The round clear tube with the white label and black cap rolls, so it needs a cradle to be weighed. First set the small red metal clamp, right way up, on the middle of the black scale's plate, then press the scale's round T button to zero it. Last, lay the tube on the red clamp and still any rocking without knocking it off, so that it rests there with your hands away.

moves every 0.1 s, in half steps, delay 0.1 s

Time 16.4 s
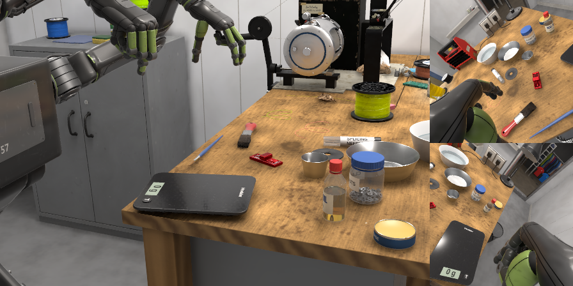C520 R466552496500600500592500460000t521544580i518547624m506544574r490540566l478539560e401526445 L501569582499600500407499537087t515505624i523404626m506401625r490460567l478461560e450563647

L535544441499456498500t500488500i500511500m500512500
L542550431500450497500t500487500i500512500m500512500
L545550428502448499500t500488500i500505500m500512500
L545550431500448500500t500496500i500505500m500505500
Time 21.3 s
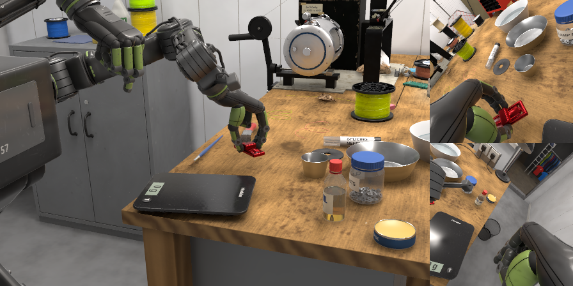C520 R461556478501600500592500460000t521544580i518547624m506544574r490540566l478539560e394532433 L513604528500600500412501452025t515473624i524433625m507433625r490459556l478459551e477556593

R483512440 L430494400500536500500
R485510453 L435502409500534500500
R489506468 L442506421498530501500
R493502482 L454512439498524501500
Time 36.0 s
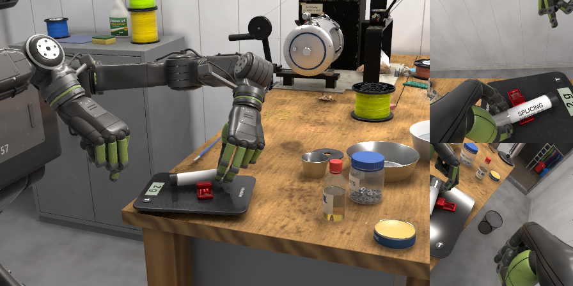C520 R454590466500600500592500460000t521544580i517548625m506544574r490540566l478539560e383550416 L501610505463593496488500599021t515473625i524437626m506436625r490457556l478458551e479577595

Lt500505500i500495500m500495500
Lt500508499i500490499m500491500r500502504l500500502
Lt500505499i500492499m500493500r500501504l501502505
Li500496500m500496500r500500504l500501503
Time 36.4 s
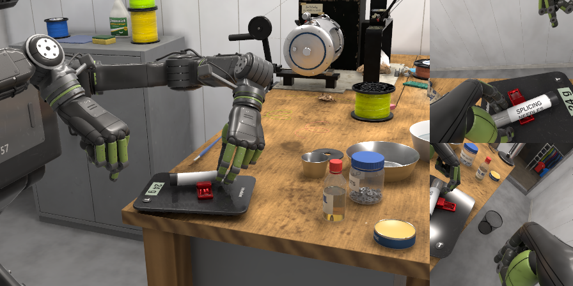C520 R454590466500600500592500460000t521544580i517548625m506544574r490540566l478539560e383550416 L501610505463593496488500599035t515479625i524429625m506429625r490458559l478458552e479577595

Lt500499500r500500504l500502505
L498496501t500504500i500496500m500495500r500500503
L498480501t500516500i500484500m500483500l501501503
L497458502t500527500i500473500m500473500r500500502
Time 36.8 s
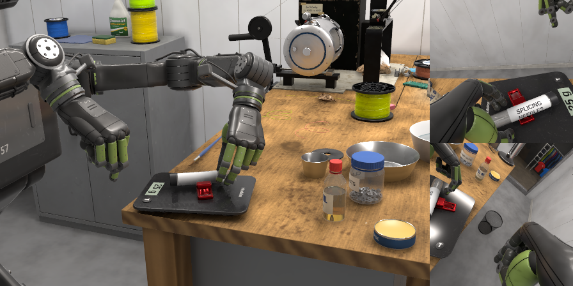C520 R454590466500600500592500460000t521544580i517548625m506544574r490540566l478539560e383550417 L501609505463593496488500599043t515482624i524424626m507424625r490458563l478461558e479577595

L491428505t501524499i500476499m500474500l501500501
L485402510t501517498r500501501l500500501e496452501
L475390520i500493498r500501501e495444507
L467396529t500503499e492454516
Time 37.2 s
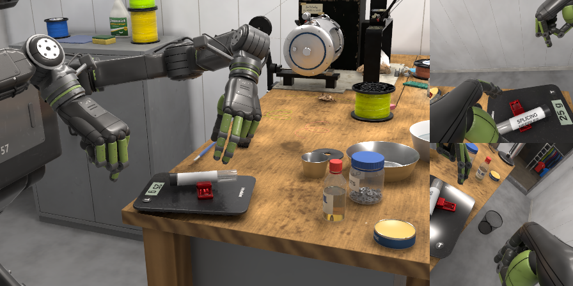C520 R454590466500600500592500460000t521544580i517548625m506544574r490540566l478539560e383550417 L499592507463593496488500599096t515511623i524397625m507395626r490459565l479461559e479570595

L467422526m500499500r500501501e491464520
L475450520e492478516
L486474511
hold
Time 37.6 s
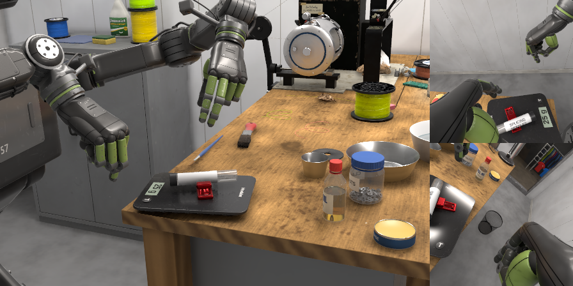C520 R454590467500600500592500460000t521544580i517548625m506544574r490540566l478539560e383550416 L493578511463593496488500599096t515512623i524394624m507394626r490460566l479461559e477562599

hold
hold
hold
L497498502
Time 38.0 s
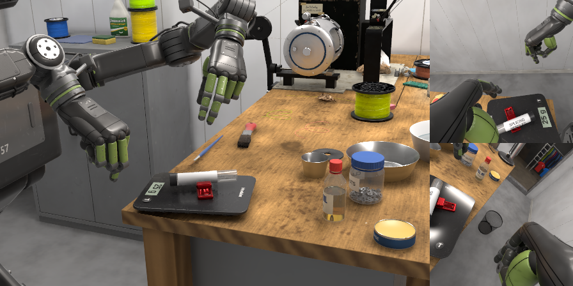C520 R454590466500600500592500460000t521544580i517548625m506544574r490540566l478539560e383550416 L493577512463593496488500599096t515512623i524394624m507394626r490460566l479461559e477561599

hold
hold
hold
hold
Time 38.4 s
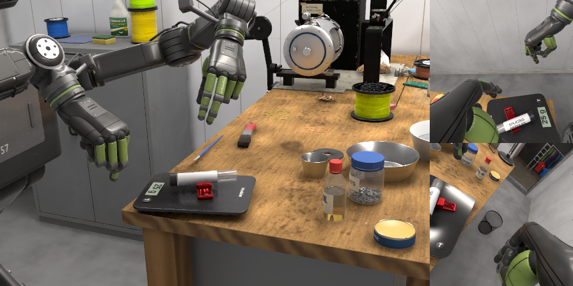C520 R454590466500600500592500460000t521544580i517548625m506544574r490540566l478539560e383550416 L493577512463593496488500599096t515512623i524394624m507394626r490460566l479461559e477562599

hold
hold
hold
hold
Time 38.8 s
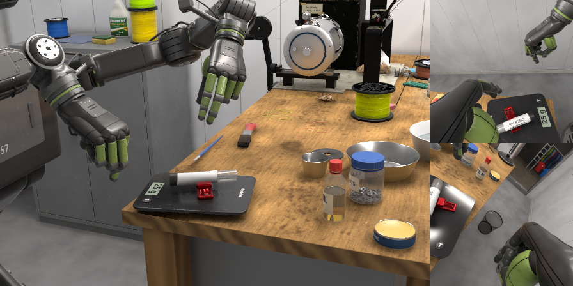C520 R454590466500600500592500460000t521544580i517548625m506544574r490540566l478539560e383550416 L493577512463593496488500599096t515512623i524394624m507394626r490460566l479461559e477562599

done
